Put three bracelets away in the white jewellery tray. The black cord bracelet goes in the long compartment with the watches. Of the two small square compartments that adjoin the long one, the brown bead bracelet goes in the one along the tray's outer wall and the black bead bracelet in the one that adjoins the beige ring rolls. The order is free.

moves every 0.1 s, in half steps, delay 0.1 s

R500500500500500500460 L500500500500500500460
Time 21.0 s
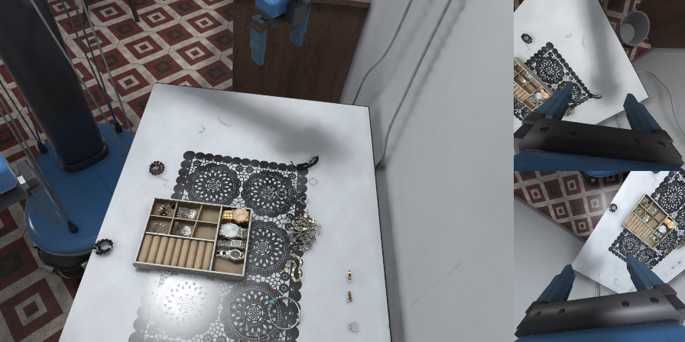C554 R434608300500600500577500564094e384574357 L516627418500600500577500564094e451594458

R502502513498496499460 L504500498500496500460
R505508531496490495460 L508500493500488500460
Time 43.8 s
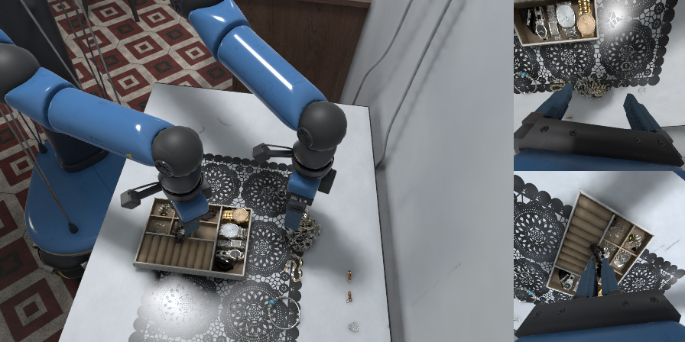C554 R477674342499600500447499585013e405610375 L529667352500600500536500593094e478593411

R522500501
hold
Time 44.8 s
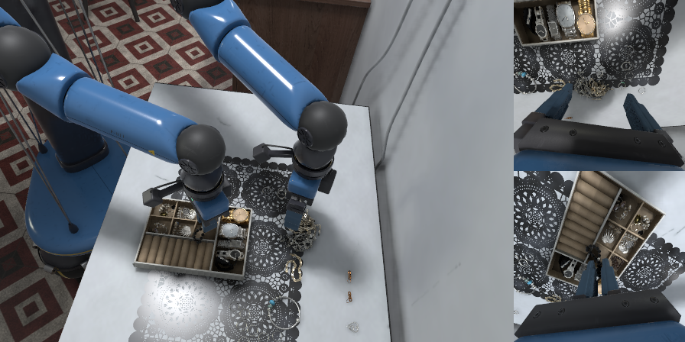C554 R484674343500600500447500585013e411603374 L529667352500600500536500593094e478593411

hold
hold
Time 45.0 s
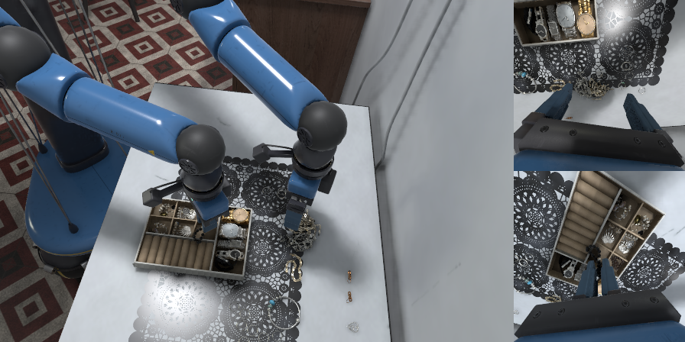C554 R484674343500600500447500585013e411603374 L529667352500600500536500593094e478593411

hold
hold
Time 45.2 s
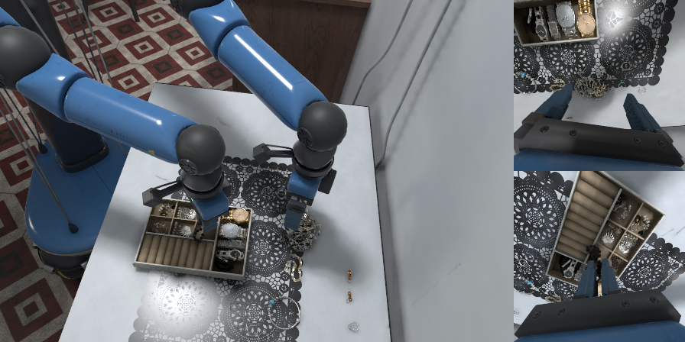C554 R484674343500600500447500585013e411603374 L529667352500600500536500593094e478593411

R497486498
R494474499
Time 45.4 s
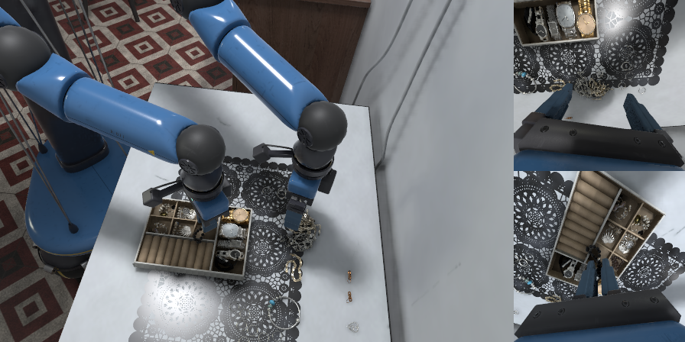C554 R484674343500600500447500585013e411603374 L529667352500600500536500593094e478593411

R492470498500498500500
R492470498
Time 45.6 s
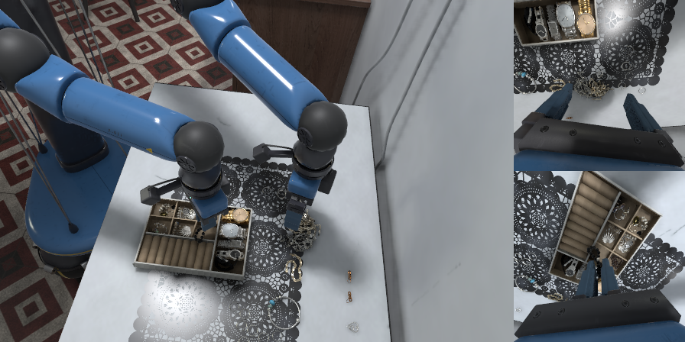C554 R483671343500600500447500585013e410605375 L529668352500600500536500593094e478593411

R493472496
R495476497
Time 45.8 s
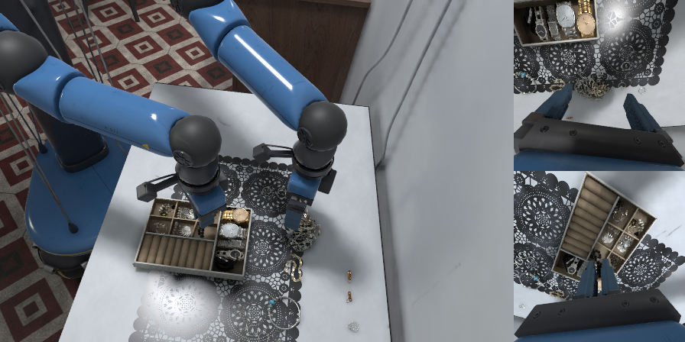C554 R482668343500600500447500585013e409606375 L529667352500600500536500593094e478593411

R497486498
hold
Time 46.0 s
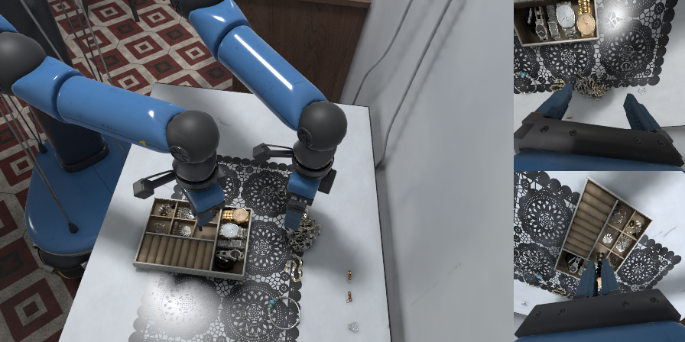C554 R482665342500600500447500584013e409606375 L529667352500600500536500593094e478593411

hold
hold
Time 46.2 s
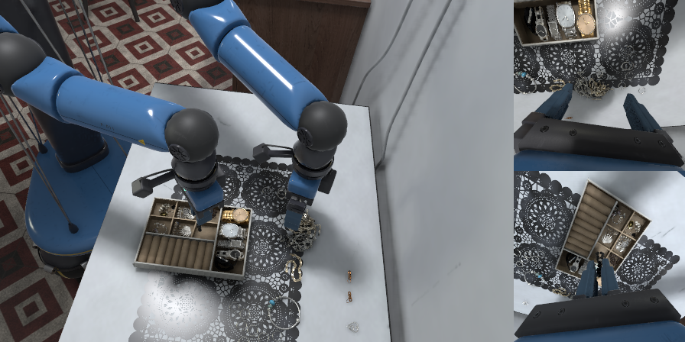C554 R482665342500600500447500585013e408607375 L529667352500600500536500593094e478593411

hold
R499514502
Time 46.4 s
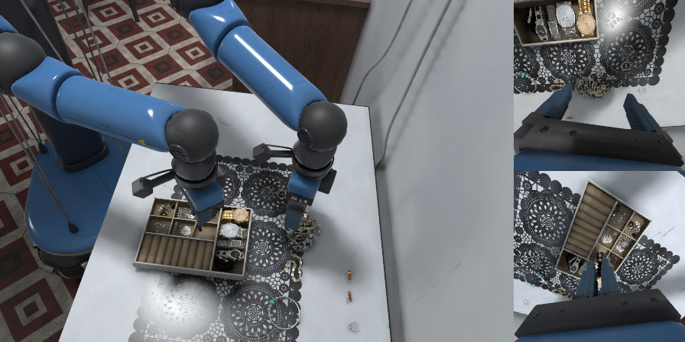C554 R482665342500600500447500585013e409606375 L529667352500600500536500593094e478593411

R499528502
R500530500
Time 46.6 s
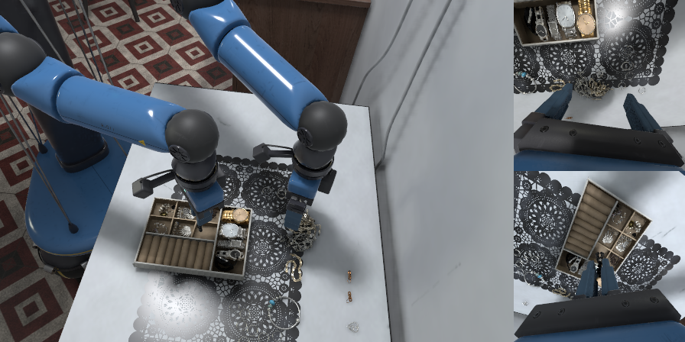C554 R482666342500600500447500585013e409606375 L529667352500600500536500593094e478593411

R501528498
R498526499
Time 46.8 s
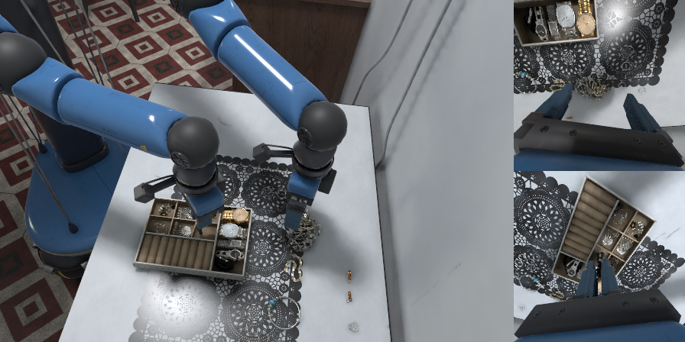C554 R482670342500600500447500585013e409606375 L529667352500600500536500593094e478593411

R497522498
R497522498
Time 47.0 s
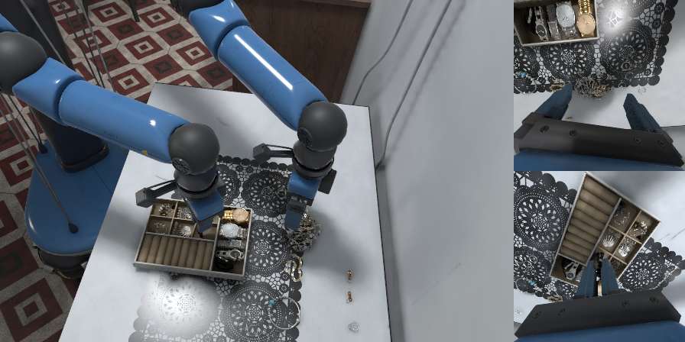C554 R482673342500600500447500585013e409606374 L529667352500600500536500593094e478593411

R498522499
R498522499
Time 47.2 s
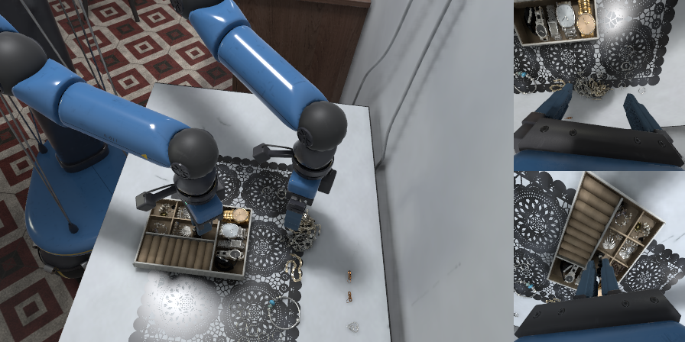C554 R481675342500600500447500585013e409606374 L529667352500600500536500593094e478593411

R498520499498500499511
R498512499
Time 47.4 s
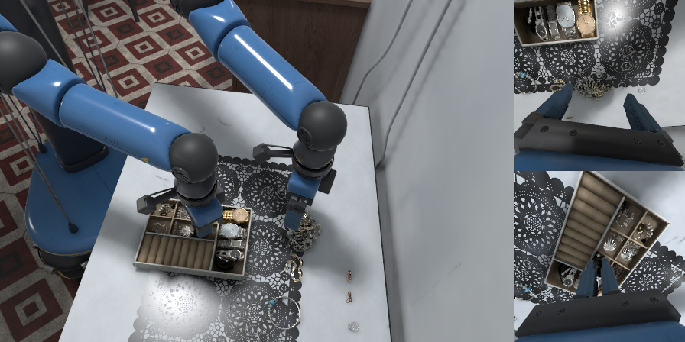C554 R481678342500600500447500585013e409605374 L529667352500600500536500593094e478593411

hold
hold
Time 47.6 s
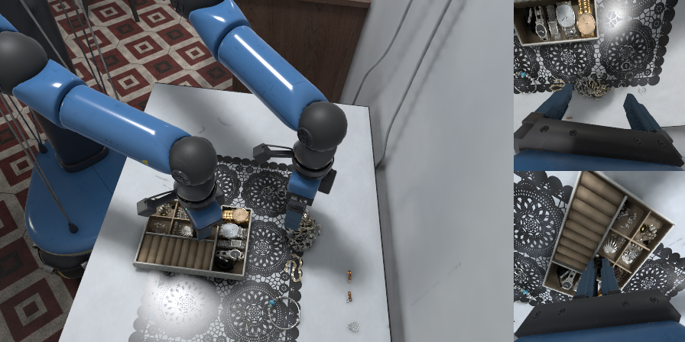C554 R481680342500600500447500585019e409606374 L529667352500600500536500593094e478593411

R500496500500500500522
R500484500
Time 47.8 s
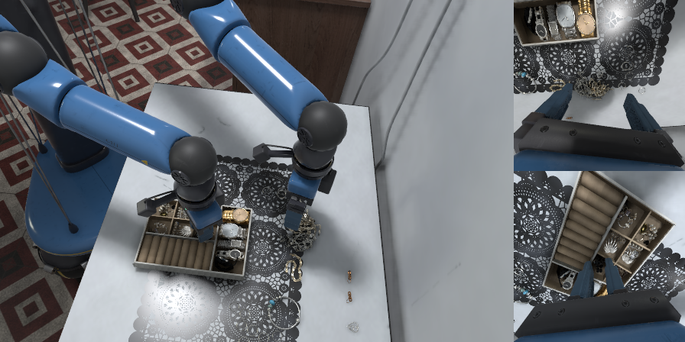C554 R481679342500600500447501585024e409606374 L529667352500600500536500593094e478593411

R500472500
R497470501
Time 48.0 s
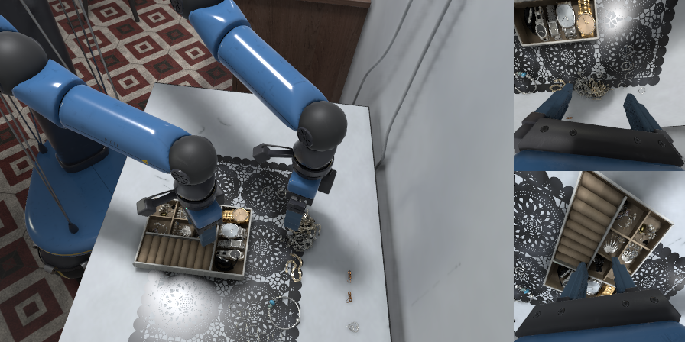C554 R481678341500600500447500585046e409606374 L529667352500600500536500593094e478593411

R497474501
R499484502
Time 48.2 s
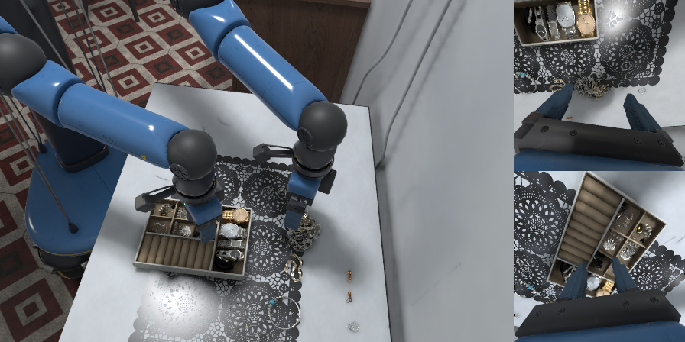C554 R481675341500600500447501585046e408607374 L529667352500600500536500593094e478593411

hold
R500500500
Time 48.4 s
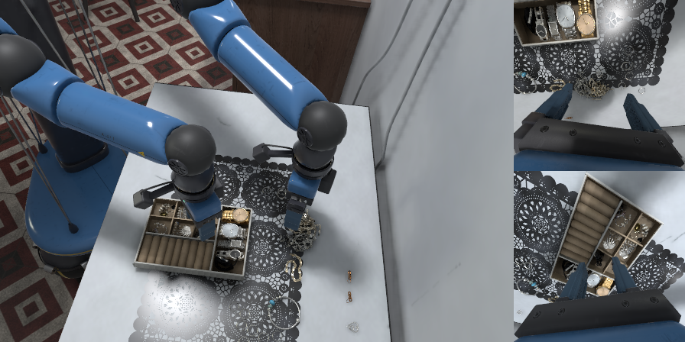C554 R481673342500600500447501585046e408607375 L529667352500600500536500593094e478593411

hold
R497498501500500500540
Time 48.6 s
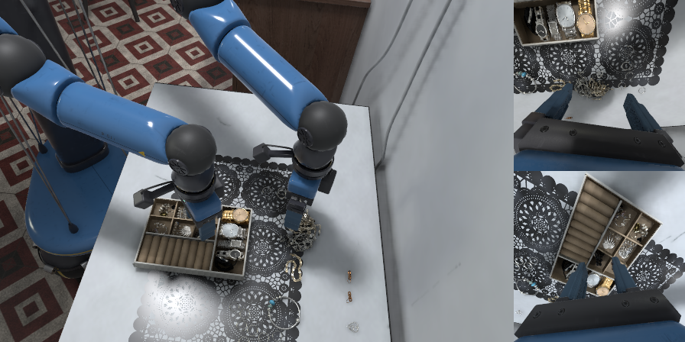C554 R481673342500600500447500585046e408607375 L529667352500600500536500593094e478593411

R483486509500500500540
R465474517500500500540
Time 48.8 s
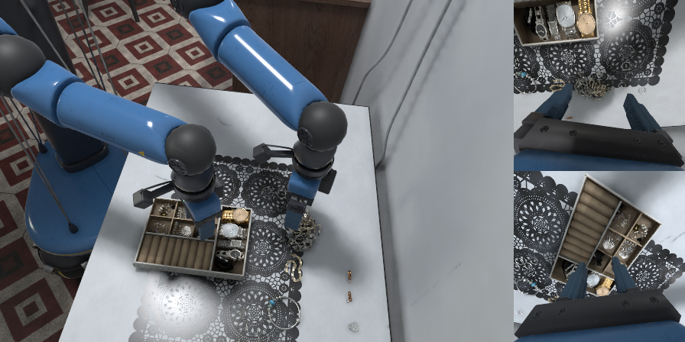C554 R480672342500600500447500585047e408607375 L529667352500600500536500593094e478593411

R447462525500500500540
R435454529502500501527
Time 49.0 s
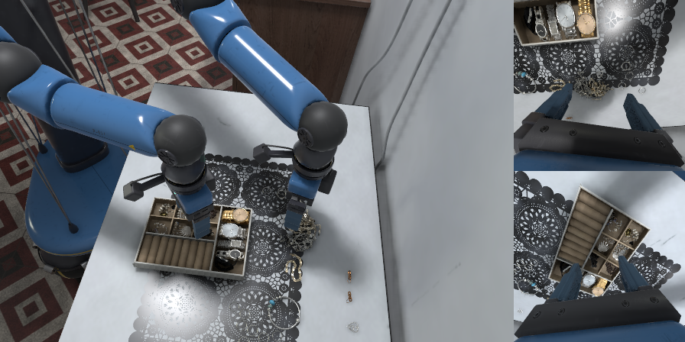C554 R476669344500600500447501585075e404612376 L529668352500600500536500593094e478593411

R444462525
R462474518
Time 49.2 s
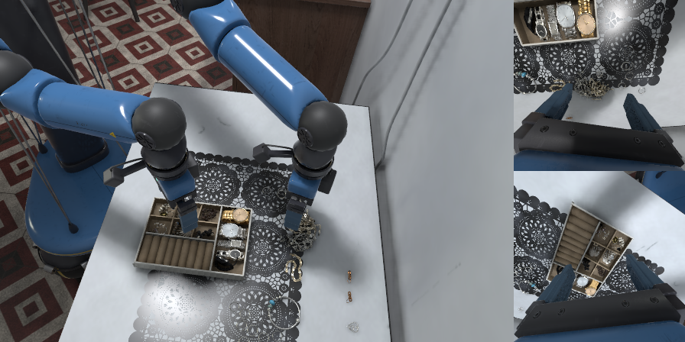C554 R468664347501600500447500585094e398619379 L529667352500600500536500593094e478593411

R482486508
hold
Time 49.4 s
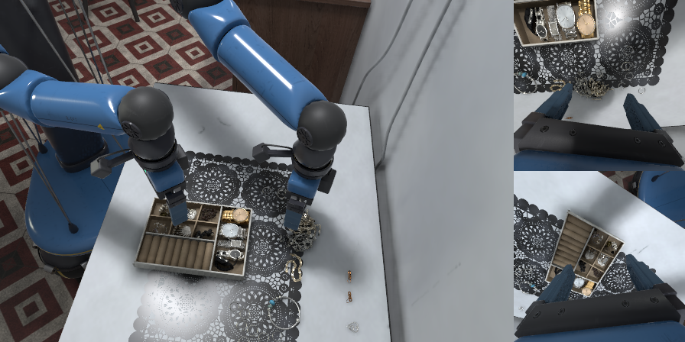C554 R465661349501600500447500585094e394622381 L529667352500600500536500593094e478593411

R500500500
hold
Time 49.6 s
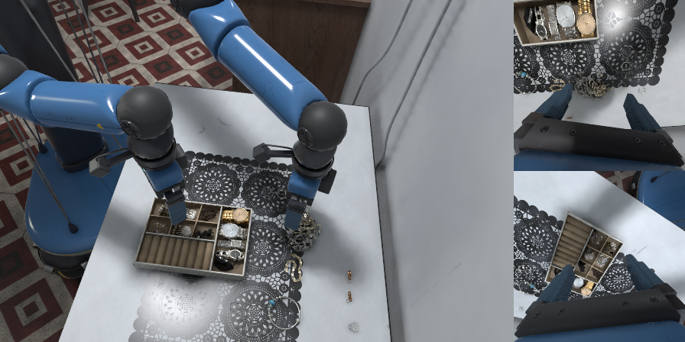C554 R465661349500600500447500585094e394622381 L529667352500600500536500593094e478593411

hold
hold
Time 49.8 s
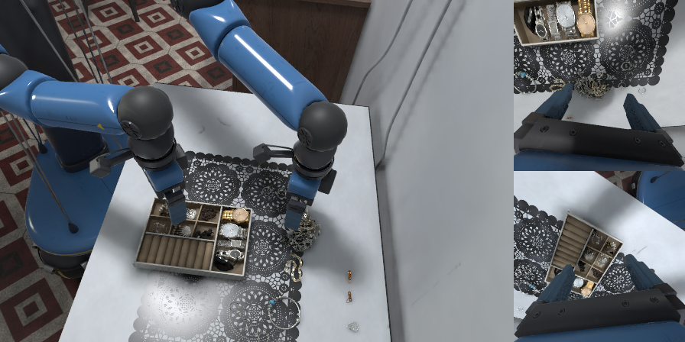C554 R465661349500600500447500585094e394622381 L529668352500600500536500593094e478593411

hold
hold
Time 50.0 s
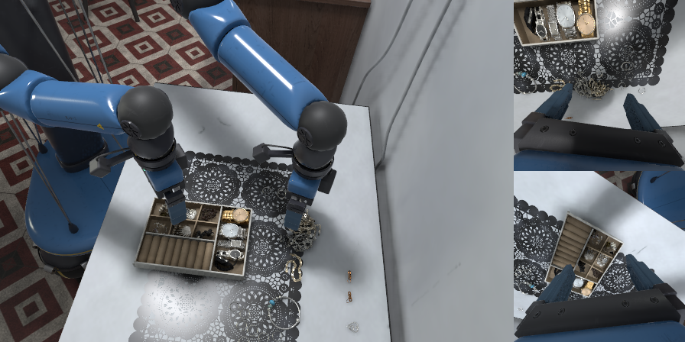C554 R465661349500600500447500585094e394622381 L529667352500600500536500593094e478593411

hold
hold
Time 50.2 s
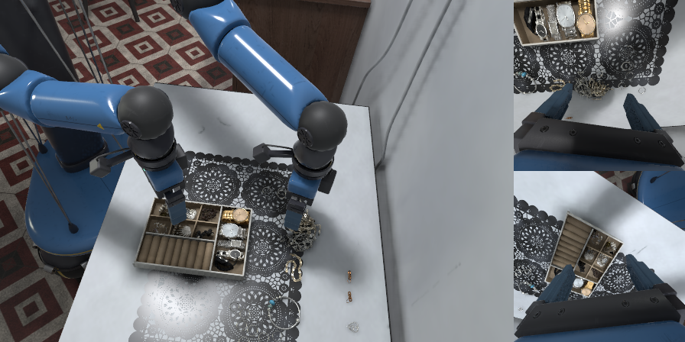C554 R465661349500600500447500585094e394622381 L529667352500600500536500593094e478593411

hold
hold
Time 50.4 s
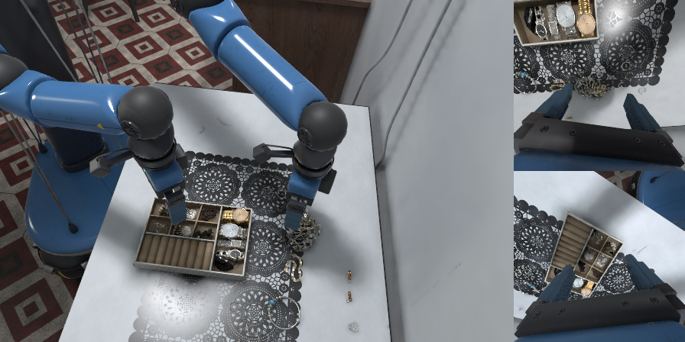C554 R465661349500600500447500585094e394622381 L529667352500600500536500593094e478593411

done
